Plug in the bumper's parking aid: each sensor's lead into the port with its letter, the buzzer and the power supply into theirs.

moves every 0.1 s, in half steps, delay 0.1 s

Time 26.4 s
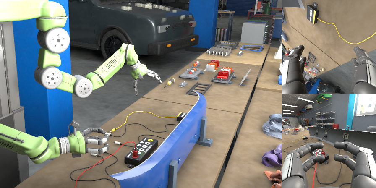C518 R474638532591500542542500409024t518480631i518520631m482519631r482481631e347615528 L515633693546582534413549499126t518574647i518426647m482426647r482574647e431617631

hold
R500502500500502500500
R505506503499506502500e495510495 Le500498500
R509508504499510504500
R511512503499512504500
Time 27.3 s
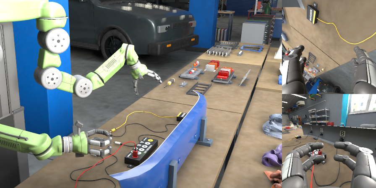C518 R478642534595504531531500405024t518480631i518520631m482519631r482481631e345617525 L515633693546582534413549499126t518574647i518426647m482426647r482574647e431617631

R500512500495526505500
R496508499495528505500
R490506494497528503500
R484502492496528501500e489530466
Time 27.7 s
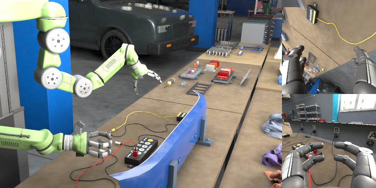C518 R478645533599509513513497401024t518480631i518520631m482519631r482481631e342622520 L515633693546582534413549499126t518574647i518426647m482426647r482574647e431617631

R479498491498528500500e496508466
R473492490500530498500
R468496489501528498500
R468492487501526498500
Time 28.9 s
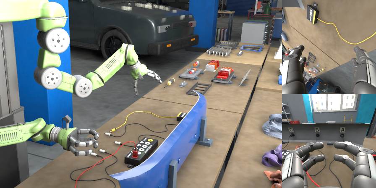C518 R464643527595509469469500405024t518480631i518520631m482519631r482481631e341626503 L515633693546582534413549499126t518574647i518426647m482426647r482574647e431617631

hold
hold
hold
B500503500
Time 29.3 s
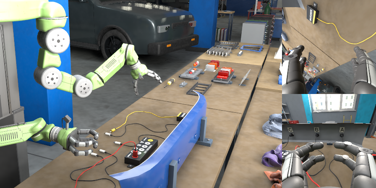C518 R464643527595509469468500405024t518480631i518520631m482519631r482481631e342626503 L515633693546582534413549499126t518574647i518426647m482426647r482574647e431617631

B499511500
B497522500
B496533500
B495542500
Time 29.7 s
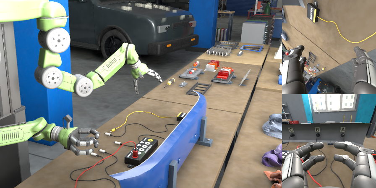C518 R464643530595509469469501405024t518480631i518520631m482519631r482481631e343626508 L516632695546582535413549500126t518574647i518426647m482426647r482574647e432617635

B494549500
B493554499
B493558499
B493560499
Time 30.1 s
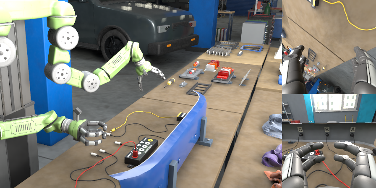C518 R471643551595509469468500405024t518480631i518520631m482519631r482481631e349626527 L522633716546582534413549499126t518574647i518426647m482426647r482574647e438617654

B494558500
B494555500
B494550500
B495543500
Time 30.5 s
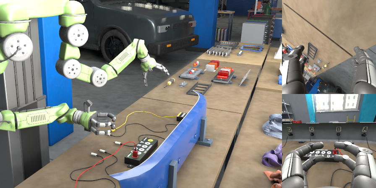C518 R478643575594509468468500405024t518480631i518520631m482519631r482481631e356626551 L529633741546582534413549499126t518574647i518426647m482426647r482574647e445617678

B496534500
B497525500
B498514500
hold
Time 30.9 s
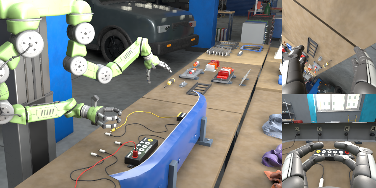C518 R482643590594509468468500405024t518480631i518520631m482519631r482481631e360626566 L534634756546582534413549499126t518574647i518426647m482426647r482574647e450617693

hold
hold
hold
hold
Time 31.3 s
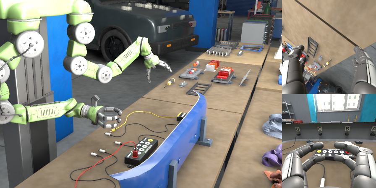C518 R482643590594509468468500405024t518480631i518520631m482519631r482481631e360626567 L534633755546582534413549500126t518574647i518426647m482426647r482574647e450617694

hold
hold
hold
hold
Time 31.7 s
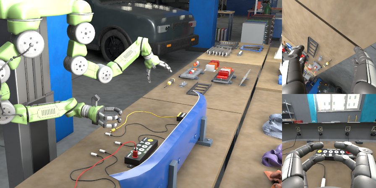C518 R482643591594509468468500405024t518480631i518520631m482519631r482481631e360626567 L534633756546582534413549499126t518574647i518426647m482426647r482574647e450617694

R488504511506498509500
R481512530515498519500e508502484 Le500498500
R474518544522496530500e514508482 Le500496500
R471520549525496535500e518504489
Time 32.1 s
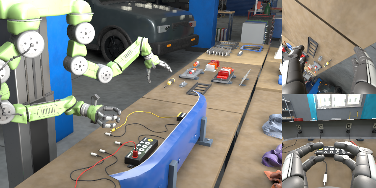C518 R480645594594516470469503405024t518480631i518520631m482519631r482481631e361626565 L534633756546582534413549499126t518574647i518426647m482426647r482574647e450617694

R469524551527496543500e518496499
R471528549530496546500e517502512
R472530546533494548500e512504524
R477532539533494549500e510504532
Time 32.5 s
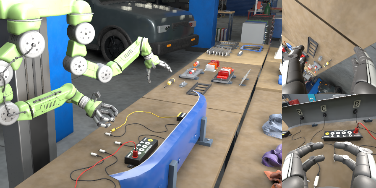C518 R474651604585548479469513406024t518480631i518520631m482519631r482481631e365627565 L534633756546582534413549499126t518574647i518426647m482426647r482574647e450616694

R481530532535496549500
R484532525534496547500
R490530517532494544500
R494530510529494540500
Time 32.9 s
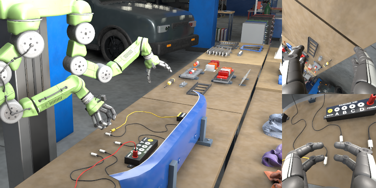C518 R470659612564577497466524409024t518480631i518520631m482519631r482481631e367627572 L534633756546582534413549499126t518574647i518426647m482426647r482574647e450616694

R497526505527496532500
R498520500521498526500
R498510499512498514500
R498502499
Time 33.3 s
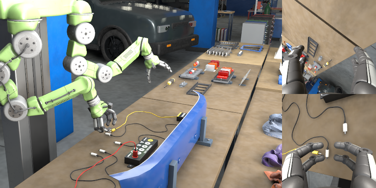C518 R469665614543589514462532413024t518480631i518520631m482519631r482481631e371628580 L534633756546582534413549499126t518574647i518426647m482426647r482574647e450616694

hold
hold
R505510505497500511500e529488509 Le497490497
R515518511491500523500
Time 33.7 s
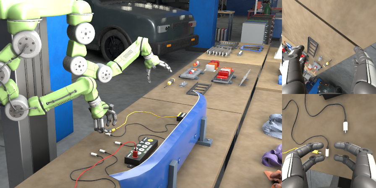C518 R468665614540590516462532413024t518480631i518520631m482519631r482481631e372628580 L534633756546582534413549499126t518574647i518426647m482426647r482574647e450616694

R520522514489500530500
R516524513487500532500
R513520511487500532500
R510520508487500532500
